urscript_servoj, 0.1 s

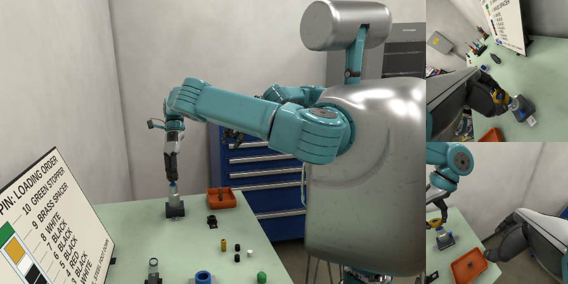R joints 95 34 -82 128 -134 80 -60, 474 -11 194, 11 54 -84, 98 -21 0, 32, tips 15 14 125, 15 79 126, 6 43 74. L joints 113 10 -122 55 113 -112 170, 540 210 136, 0 0 -100, 69 -73 0, 30, tips 15 -25 125, 21 -70 125, 5 -69 124. Torso joints 281. Base. Camera -155 836 493, 62 -74 -27, -77 -63 -4
servoj([1.6625, 0.5886, -1.4378, 2.2380, -2.3373, 1.3934, -1.0538]) # right
rq_move(171) # right
set_thumb([0.015, 0.014, 0.125]) # right
set_index([0.015, 0.079, 0.126]) # right
set_middle([0.006, 0.043, 0.074]) # right
servoj([1.9681, 0.1752, -2.1330, 0.9633, 1.9783, -1.9523, 2.9722]) # left
rq_move(175) # left
set_thumb([0.015, -0.025, 0.125]) # left
set_index([0.021, -0.070, 0.125]) # left
set_middle([0.005, -0.069, 0.124]) # left
set_torso([0.281])
set_base([0.000, 0.000, 0.0000])

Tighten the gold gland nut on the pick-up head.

rq_move(170) # right
set_thumb([0.015, 0.015, 0.125]) # right
set_middle([0.006, 0.044, 0.074]) # right
servoj([1.9579, 0.1749, -2.1337, 0.9645, 1.9733, -1.9429, 2.9766]) # left
rq_move(215) # left
set_thumb([0.016, -0.043, 0.120]) # left
set_index([0.020, -0.057, 0.122]) # left
set_middle([0.004, -0.064, 0.123]) # left
set_base([0.000, 0.000, 0.0001])
